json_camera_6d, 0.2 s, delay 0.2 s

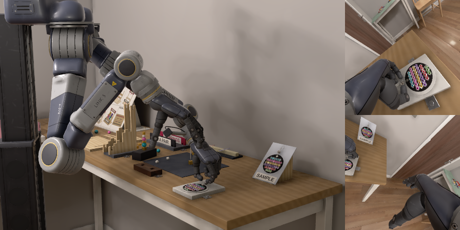R 7 74 1246, 1 98 18, 99 -3 10, 96, tips 15 -12 123, 21 106 124, 4 106 125, -13 107 122, -28 104 102. L 107 224 1585, 2 98 18, -62 -13 77, 9, tips 17 -30 106, 18 -64 108, 7 -43 74, -10 -40 66, -22 -39 59. Base. Camera 528, -2 -98 -18
{"right": {"position": [0.007, 0.074, 1.246], "rotation": [-0.105, -0.178, 0.978, 0.994, -0.032, 0.101], "gripper": 0.096, "thumb": [0.015, -0.012, 0.123], "index": [0.021, 0.106, 0.124], "middle": [0.004, 0.106, 0.125], "ring": [-0.013, 0.107, 0.122], "little": [-0.028, 0.104, 0.102]}, "left": {"position": [0.107, 0.224, 1.585], "rotation": [-0.783, 0.124, -0.609, -0.621, -0.127, 0.773], "gripper": 0.009, "thumb": [0.017, -0.030, 0.106], "index": [0.018, -0.064, 0.108], "middle": [0.007, -0.043, 0.074], "ring": [-0.010, -0.040, 0.066], "little": [-0.022, -0.039, 0.059]}, "base": [0.000, 0.000, 0.000]}

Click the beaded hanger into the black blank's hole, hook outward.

{"right": {"position": [0.007, 0.074, 1.246], "rotation": [-0.105, -0.177, 0.978, 0.994, -0.032, 0.101], "gripper": 0.096, "thumb": [0.015, -0.012, 0.123], "index": [0.021, 0.106, 0.124], "middle": [0.004, 0.106, 0.125], "ring": [-0.013, 0.107, 0.122], "little": [-0.028, 0.104, 0.102]}, "left": {"position": [0.092, 0.228, 1.589], "rotation": [-0.783, 0.123, -0.609, -0.621, -0.132, 0.772], "gripper": 0.009, "thumb": [0.017, -0.030, 0.106], "index": [0.017, -0.064, 0.108], "middle": [0.006, -0.044, 0.073], "ring": [-0.010, -0.040, 0.065], "little": [-0.021, -0.039, 0.059]}, "base": [0.000, 0.000, 0.000]}
